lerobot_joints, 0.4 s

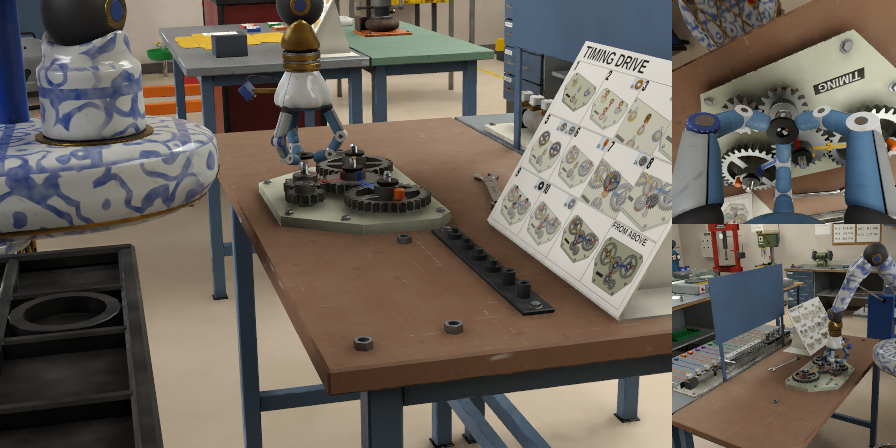R joints -54 36 -31 126 41 28 -49, 384 163 72, 0 1 -100, 78 63 0, 29, tips 0 -24 132, 20 10 132, -19 10 132. Torso joints 580. Base. Camera 71 -1472 452, 21 94 -28, 97 -22 -3
{"j1.pos": -53.8, "j2.pos": 35.7, "j3.pos": -31.5, "j4.pos": 126.4, "j5.pos": 41.0, "j6.pos": 28.3, "j7.pos": -48.8, "grip.pos": 21, "thumb_x.pos": 0.0, "thumb_y.pos": -24.2, "thumb_z.pos": 131.8, "index_x.pos": 19.8, "index_y.pos": 10.3, "index_z.pos": 131.9, "middle_x.pos": -18.6, "middle_y.pos": 10.0, "middle_z.pos": 131.6, "t1.pos": 580.0, "forward.pos": 0.0, "left.pos": 0.0, "turn_left.pos": 0.0}

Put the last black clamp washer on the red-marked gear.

{"j1.pos": -53.1, "j2.pos": 37.0, "j3.pos": -30.0, "j4.pos": 126.3, "j5.pos": 42.2, "j6.pos": 26.5, "j7.pos": -49.4, "grip.pos": 10, "thumb_x.pos": 0.0, "thumb_y.pos": -20.2, "thumb_z.pos": 129.8, "index_x.pos": 15.2, "index_y.pos": 6.5, "index_z.pos": 129.4, "middle_x.pos": -14.4, "middle_y.pos": 7.1, "middle_z.pos": 129.3, "t1.pos": 580.0, "forward.pos": 0.0, "left.pos": -0.1, "turn_left.pos": 0.0}
